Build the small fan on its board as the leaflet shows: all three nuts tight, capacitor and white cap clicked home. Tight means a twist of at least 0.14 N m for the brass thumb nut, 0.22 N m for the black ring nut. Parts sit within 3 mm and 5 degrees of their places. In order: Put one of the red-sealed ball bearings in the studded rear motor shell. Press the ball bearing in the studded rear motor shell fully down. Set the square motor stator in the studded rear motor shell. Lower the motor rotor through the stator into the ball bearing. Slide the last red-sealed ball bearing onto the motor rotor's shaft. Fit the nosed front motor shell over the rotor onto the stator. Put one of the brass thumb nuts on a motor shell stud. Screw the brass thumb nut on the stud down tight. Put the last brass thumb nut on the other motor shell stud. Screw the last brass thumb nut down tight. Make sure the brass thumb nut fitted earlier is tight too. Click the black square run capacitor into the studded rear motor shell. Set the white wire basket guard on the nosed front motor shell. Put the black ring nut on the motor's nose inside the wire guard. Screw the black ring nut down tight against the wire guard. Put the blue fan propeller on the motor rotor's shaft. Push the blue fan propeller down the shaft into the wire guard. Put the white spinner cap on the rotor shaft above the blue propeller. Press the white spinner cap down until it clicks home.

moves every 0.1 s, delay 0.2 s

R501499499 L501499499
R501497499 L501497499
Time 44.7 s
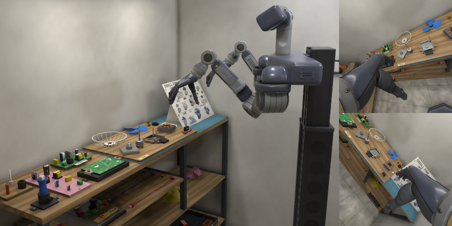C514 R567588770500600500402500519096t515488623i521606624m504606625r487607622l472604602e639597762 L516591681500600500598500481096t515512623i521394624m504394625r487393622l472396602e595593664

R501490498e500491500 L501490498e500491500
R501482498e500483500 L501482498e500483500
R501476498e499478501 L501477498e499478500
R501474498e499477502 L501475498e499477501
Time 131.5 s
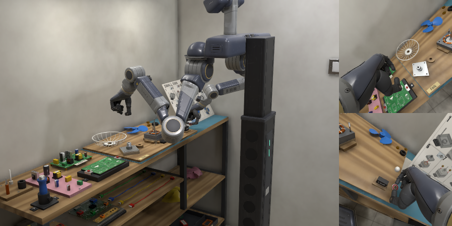C514 R528650786492599488416500554008t517530607i518562608m506544567r490541560l478541554e630587797 L445605675500600500571500430012t517472607i517434608m506457574r490459566l479461560e502605614

hold
R497491496500496500500
R493481493500492500500
R489473491499488499500
R486466488499485499500
R485463486499484499500
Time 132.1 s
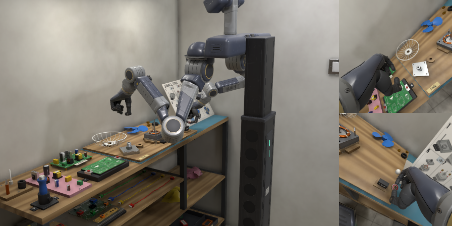C514 R526646784493599488412500548008t517530607i518562608m506544567r490541560l478541554e628585801 L445605675500600500571500430012t517472607i517434608m506457574r490459566l479461560e502605614

R484463485499483499500
R483466484499483500500
R481470482499483500500e466466519
R478477479499483499500
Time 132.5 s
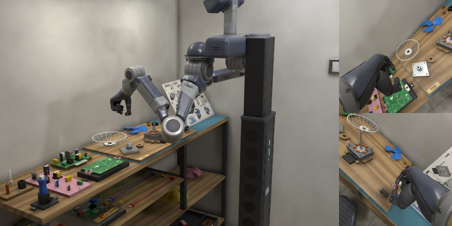C514 R520630779499599486403502526008t517530607i518562608m506544567r490541560l478541554e617570814 L445605675500600500571500430012t517472607i517434608m506457574r490459566l479461560e502605614

R475484476499483499500
R472491474499483499500
R470496472499483499500
R469498471500483499500e448499501
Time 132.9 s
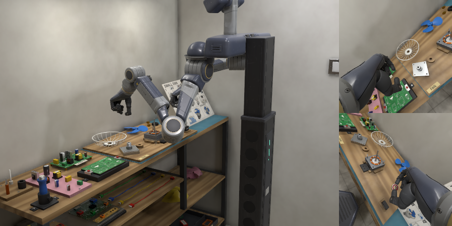C514 R510620770504599485400504499008t517530607i518562608m506544567r490541560l478541554e600559821 L445605675500600500571500430012t517472607i517434608m506457574r490459566l479461560e502605614

R469499471500483499500e447499496
R469500471499484499500e448502491
R469500471499484500500e452505488
R471501472500484500500t500502498i500497499e456506486
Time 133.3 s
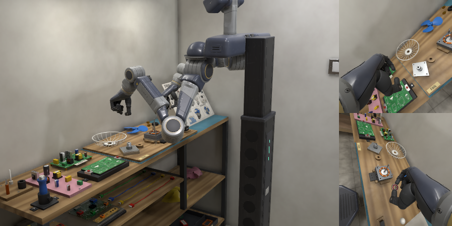C514 R496619757510599486404506473008t517530607i518562608m506544567r490541560l478541554e576558821 L445605675500600500571500430012t517472607i517434608m506457574r490459566l479461560e502605614

R474503475500485500500t500503498i500496499e461509484
R480507481500487499500m500500499r500501499l501500499e471511486
R486510486499490500500i501495498m500501498r500501498e478512487
R491511490500492500500i501496498e486510491
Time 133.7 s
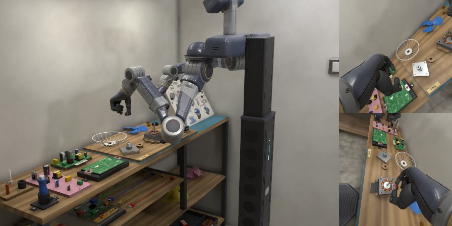C514 R483620745515598489414508450008t517530607i518562608m506544567r490541560l478541554e556560815 L445605675500600500571500430012t517472607i517434608m506457574r490459566l479461560e502605614

R494511494500494500500t500502498e489509492
R497507497500497500500t500501499i500497499m500499501r500500501
Rm500499502l500500501
hold
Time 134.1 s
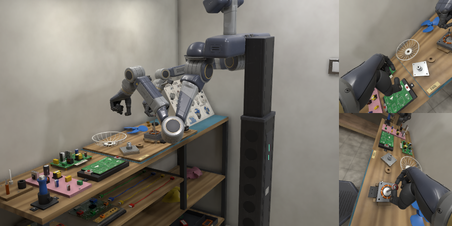C514 R477624740517598491421508439008t517530607i518562608m506545565r490542558l479541553e549564810 L445605675500600500571500430012t517472607i517434608m506457574r490459566l479461560e502605614

Rr500500501l500500501
hold
hold
hold
R501499501
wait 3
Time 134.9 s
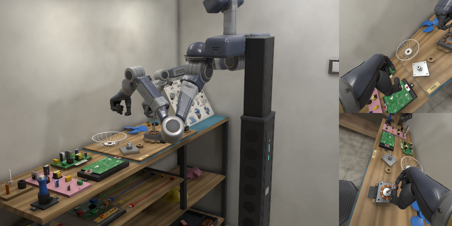C514 R477625740517598491422508439008t518530607i518562608m506544567r490542560l478541554e548565810 L445605675500600500571500430012t517472607i517434608m506457574r490459566l479461560e502605614

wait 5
L502499501
hold
hold
hold
R503502499501499501500
R503505499502499502500
R503506500
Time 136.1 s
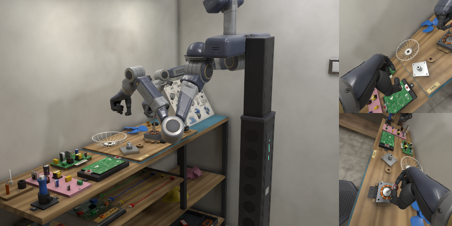C514 R477625740517598491422508438008t518530607i518562608m506544567r490542560l478541554e548565810 L445605675500600500571500430012t517472607i517434608m506457574r490459566l479461560e502605614

R502506500
R501504500
hold
hold
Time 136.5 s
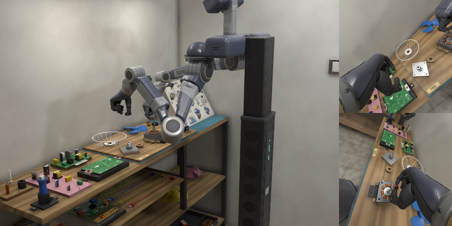C514 R478628740516598493422508438008t518530607i518562608m506544567r490542560l478541554e549566810 L445605675500600500571500430012t517472607i517434608m506457574r490459566l479461560e502605614

R501505500
R501510500
R501513500
R501514500
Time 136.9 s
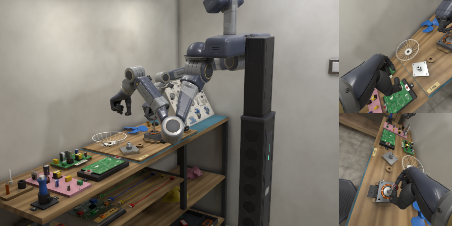C514 R477629740516598493422508438008t518530607i518562608m506544567r490542560l478541554e549567809 L445605675500600500571500430012t517472607i517434608m506457574r490459566l479461560e502605614

R501515501e499505498
R502515500
R502516500
R501516500
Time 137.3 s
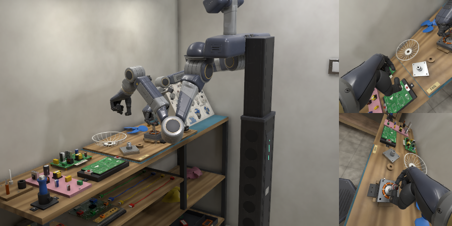C514 R477636740516598493422508438008t518530607i518562609m506544567r490542560l478541554e548570809 L445605675500600500571500430012t517472607i517434608m506457574r490459566l479461560e502605614

R501515500t499501499i501496498m500500501
R502513500
R501510500
R501507500
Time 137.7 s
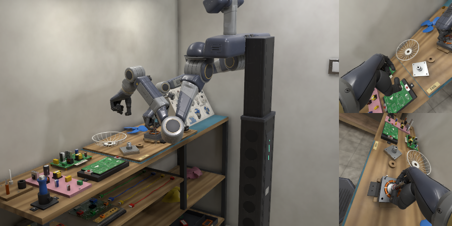C514 R477643740516598493422508438008t517530607i518562608m506544567r490542560l478541554e549574807 L445605675500600500571500430012t517472607i517434608m506457574r490459566l479461560e502605614

hold
hold
hold
hold
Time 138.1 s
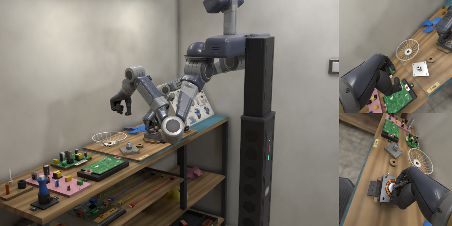C514 R477646740516599493422508438008t517530607i518562608m506544568r490542560l478541554e549576807 L445605675500600500571500430012t517472607i517434608m506457574r490459566l479461560e502605614

R502500500i500497499
Rt500501500i500499500
Rt500499500i500501500
Rt500497500i500502500
Rt500496501i500504500
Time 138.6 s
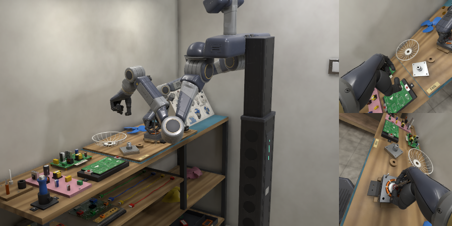C514 R477646740516599493422508438008t517530607i518562608m506544568r490542560l478541554e549576807 L445605675500600500571500430012t517472607i517434608m506457574r490459566l479461560e502605614

Rt499495500i499505500
Rt499498500i499505501
Ri500505501
R501499500
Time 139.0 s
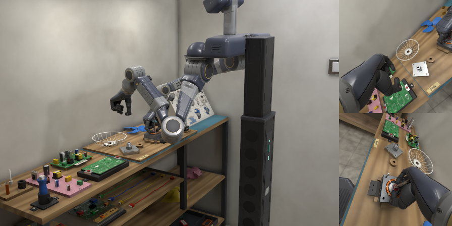C514 R477646740516598493422508438014t516525607i518565607m506544568r490542560l478541554e549576807 L445605675500600500571500430012t517472607i517434608m506457574r490459566l479461560e502605614

R500493499i499505501
R500485499
R501476499t501500499i500501500m500500502r500500502l500500502e497483504
R501470500i500499500m500500504l501498503e498481505
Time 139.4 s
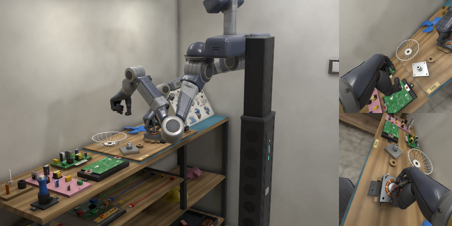C514 R477644739516598493422508438016t516525607i517569608m506544568r490542560l478541554e549575807 L445605675500600500571500430012t517472607i517434608m506457574r490459566l479461560e502605614

R502466500m500500505r500500502e498482504
R502464501r500500502l501499503
R501470500r500500502l500500502
R501479500m500500501r500500502
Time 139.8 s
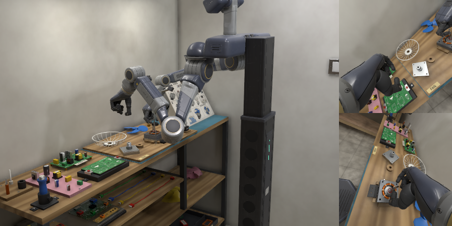C514 R477631739516599493422508438016t517525606i517569608m506544573r490542562l479539557e548568809 L445605675500600500571500430012t517472607i517434608m506457574r490459566l479461560e502605614

R501489500l500500501
Rr500499501
hold
Rr500499501
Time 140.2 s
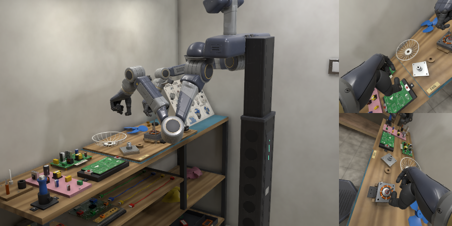C514 R477623739516599493422508438016t517525606i517569608m506544574r490542565l479539559e548563810 L445605675500600500571500430012t517472607i517434608m506457574r490459566l479461560e502605614

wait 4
Lt500500501i500499502m500500501
Lt501506508i499491511m499500509r500500504l500501501
Lt501520516i500476517m498486535r499499526l501503513
Lt500532515i502469513m498463547r497474550l499491538
Lt498531507i504476505m499442537r496441548l494458546
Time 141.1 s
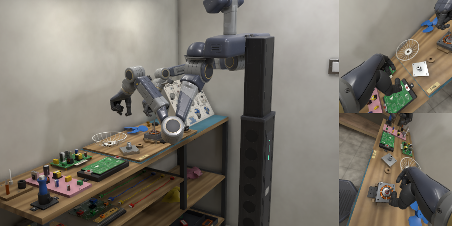C514 R477623739516598493422508438016t517525606i517569608m506544574r490540566l479539559e548564810 L445605675500600500571500430019t518476613i517427617m506457581r490460569l479462561e502605614

Li504489500m500458515r499442526l491437527
Lt498509498i502494498m500474501r501466505l495451504
Lm500489499r501485498l499476494
Lr500492499l501491496
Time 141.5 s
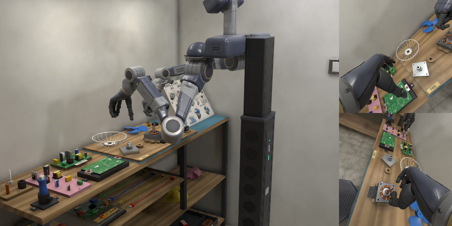C514 R477623739516598493422508438016t517525606i517569608m506544574r490540566l479539559e548564810 L445605675500600500571500430095t516510624i521397625m504402626r487404623l472412609e502605614

Ll500495497
Ll500497498
hold
hold
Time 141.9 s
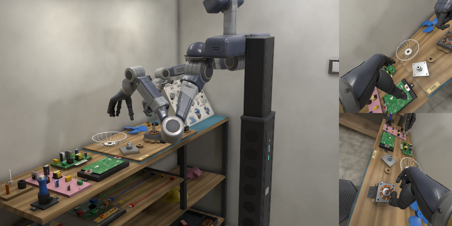C514 R477623739516598493422508438016t517525606i517569608m506544574r490540566l479539559e548564810 L445605675500600500571500430096t515512623i521399626m504394625r488393622l472398604e502605614

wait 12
R505492504501504500500 L503499510500494501500t500496501i500499500m500503500r500503500l499500500
R510482510501508501500 L504499519500488501500m500504500r500504500
R514474516501512502500e521479514 L505500525500485500500
R518470520501515502500e524473514 L505501527500483500500l500498499
R521472524502516502500e531475515 L504503525500483500500
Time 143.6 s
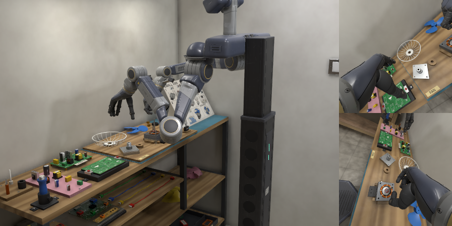C514 R479619741515599493418508443016t517525606i517569608m506544574r490540566l479539559e551561812 L446605679500600500578501437096t515510623i521398626m504397625r488396622l472400605e500605616

R524477527502517502500e535481513 L504505521500483500500
R526484531502517502500e539483511 L504508517500483501500
R529492533502517501500e544487510 L503512514500482501500
R530497534503517501500e546491508 L502516511500482500500
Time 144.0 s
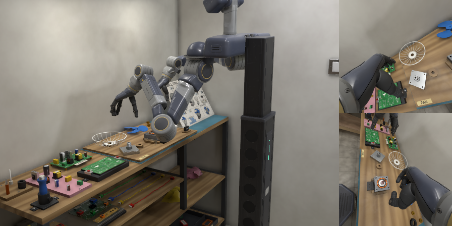C514 R489607754509599492405506468016t517525606i517569608m506544574r490540566l479539559e570548820 L447607691500600500593500462096t515509624i521398625m504398625r488397622l472398604e492606625

R530499535503517501500e546492504 L502520508500483500500
R530499536503516501500 L502523504500483500500
R531500536503516501500 L501526501500483500500
R531500536503517501500e547497494 L501527500500483500500e510509508
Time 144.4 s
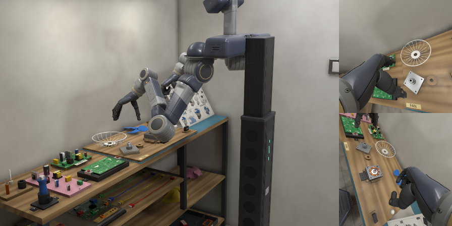C514 R501605770505600494400504494016t517525606i517569608m506544574r490540566l479539559e591545822 L448616696500600500599500488096t515509624i521398625m504398625r488397622l472398604e492610631

R530500535503517501500e545495491 L501527499500483500500
R528499533503516501500e542497489 L500527499500483500500
R526499530502514501500e535499486 L500527499500483500500
R520500523502511500500e527499490 L501523499500485500500
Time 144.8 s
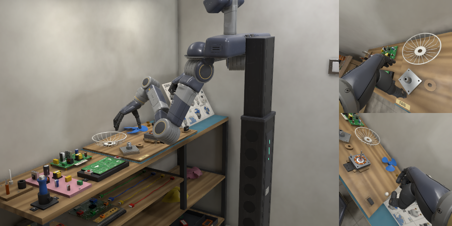C514 R513605784502600497401502517016t517525606i517569608m506544574r490540566l479539559e607544819 L448626696500600500599500512096t515509624i521398625m504398625r488397622l472398604e496613634

R513500515502508500500e517499494 L501518499500488500500
R506500507 L500510499
R502499501500501500500 L500503499500498500500
hold
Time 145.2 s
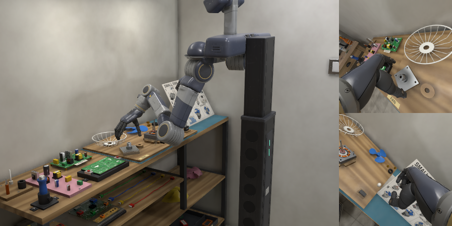C514 R522605795500600500406500534016t517525606i517569608m506544574r490540566l479539559e620544814 L448636696500600500594500534096t515509624i521398625m504398625r488397622l472398604e500616638

hold
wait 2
R500500499
R500500498 L500500498
hold
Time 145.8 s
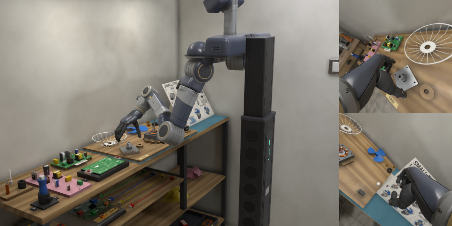C514 R522605796500600500406500535016t517525606i517569608m506544574r490540566l479539559e621543814 L448637696500600500593500536096t515509624i521398625m504398625r488397622l472398604e500617638

hold
hold
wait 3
L500507499
L501515499
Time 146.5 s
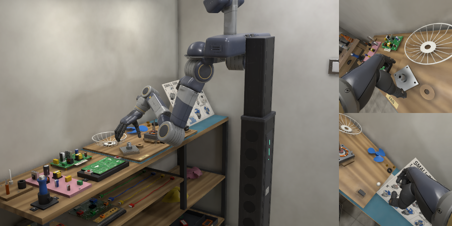C514 R522605795500600500406500535016t517525606i517569608m506544574r490540566l479539559e620544814 L447637696500600500593500536096t515509624i521398625m504398625r488397622l472398604e500617638

L501520500
L501522500
L501520499
L501516498
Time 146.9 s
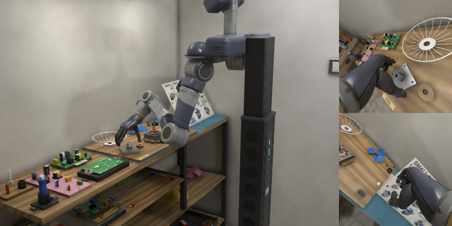C514 R522605795500600500406500535016t517525606i517569608m506544574r490540566l479539559e620544814 L447645696500600500593500536096t515509624i521398625m504398625r488397622l472398604e504618638

L501513499e503501498
L501511499
L500506499
hold
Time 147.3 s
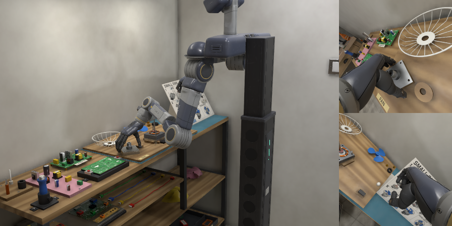C514 R522605795500600500406500535016t517525606i517569608m506544574r490540566l479539559e620544814 L448652696500600500593500536096t515509624i521398625m504398625r488397622l472398604e508620637

hold
Lt500493501i500503500m500504500r500504500l500503502
Lt500487501i500510500m500512500r500511500l500509504
Lt500493501i500511500m500512500r500511500l500509504
Lt500496500i500504500m500505500r500504500
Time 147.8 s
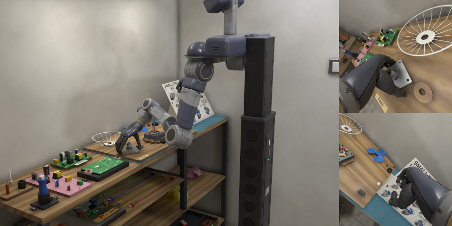C514 R522605796500600500406500535016t517525606i517569608m506544574r490540566l479539559e620544814 L448653696500600500593500536089t515505624i521401626m504400625r488400622l472400605e509620637

Lt500489501i500501501m500501500
Lt501465498i500512501m500505500r500502500
Lt503446490i500526500m500513499r500507500
Lt503443486i500531498m500517498r500509500
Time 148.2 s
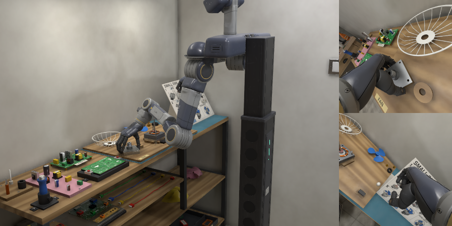C514 R522605796500600500406500535016t517525606i517569608m506544574r490540566l479539559e620544814 L448653696500600500593500536077t516498625i521406626m504406625r488406622l472408608e508620637

Lt503444485i499532498m500519498r500510500l500501501
hold
L501498499
L501492499t501445485r501510500
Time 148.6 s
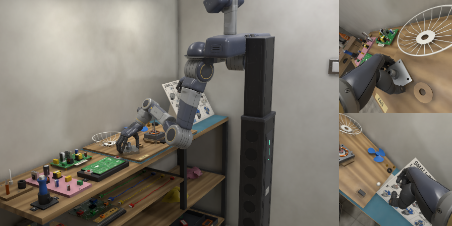C514 R522605795500600500406500535016t517525606i517569608m506544574r490540566l479539559e620544814 L448653696500600500593500536075t517496625i520406626m503406625r487406621l472409609e509620637

L500484499
L500476499
L501471499t499449488i501530499m501517499
L501473500t499452489i501528499r501509500
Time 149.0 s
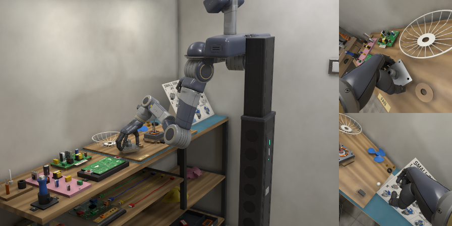C514 R522605795500600500406500535016t517525606i517569608m506544574r490540566l479539559e620544814 L448648696500600500593500536075t517496625i520406626m503406625r487407621l472411609e507620637

L500479500t498453490i500527499m501516498
L501488499t499454491i500526499m501515499
Lt499455492i500525500r501508500
Lt500456493i500524500m501514499
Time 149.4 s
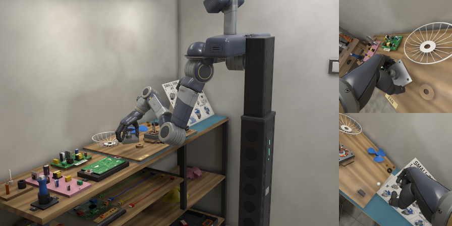C514 R522605796500600500406500535016t517525606i517569608m506544574r490540566l479539559e620544814 L448638696500600500593500536075t516497625i520406626m504406625r488406621l472411609e502618639

Lt500454491i500525499m501515499
Lt501450489i500528499m500516499r500509501
Lt501448488
Lt501449488m500517498
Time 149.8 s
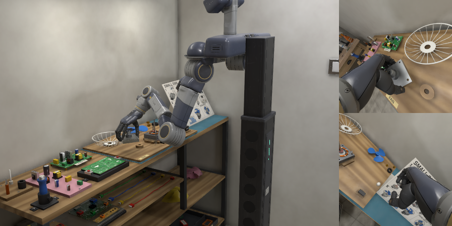C514 R522605795500600500406500535016t517525606i517569608m506544574r490540566l479539559e620544814 L448637696500600500593500536075t515497625i521407626m504406625r488406621l472411609e501618639

L500500499t501449489i499528499
Lr501509500
hold
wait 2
Lt502450489i500527499m501516499
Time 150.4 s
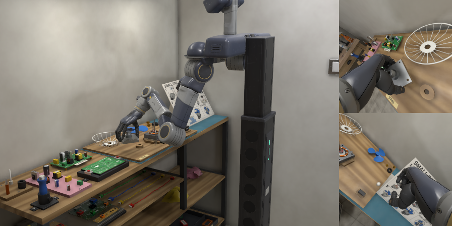C514 R522605795500600500406500535016t517525606i517569608m506544574r490540566l479539559e620544814 L448638696500600500593500536075t515497625i521407626m504406625r488406622l472410609e501618639

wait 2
L504490505500504500500e490495500
L507480512500509500500
L509471518500513500500
L511465523500516500500
L514464526500518500500
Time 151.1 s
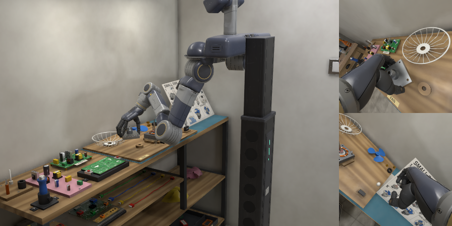C514 R522605795500600500406500535016t517525606i517569608m506544574r490540566l479539559e620544814 L450630701500600500597500525075t515497625i521407626m505406625r488406622l472410609e495615640

L516466528500519500500e471483516
L520474530500518501500e476485518
L524482532500518501500e482489520
L528490534501519500500t503450489i499527499r500509500e488493522
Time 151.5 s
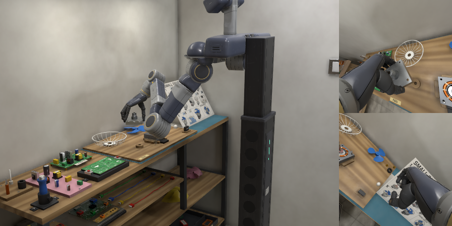C514 R522605796500600500406500535016t517525606i517569608m506544574r490540566l479539559e620544814 L457616714499600500600501497075t515497625i521407626m505406625r488406622l472410609e483608647

L531496536501518500500e492495523
L532499536500518500500e494495524
L531500535500518500500e496495523
L526504528501516500500e499498516
